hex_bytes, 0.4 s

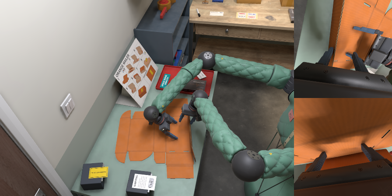R 48 1301 960, 65 76 -3, 5 0 100, 110. L 113 1236 972, -34 94 2, -94 -34 5, 61. Base. Camera 1320, -7 72 69, 100 10 0

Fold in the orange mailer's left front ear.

80080080080080080000080669977A9467F87FB735800800800
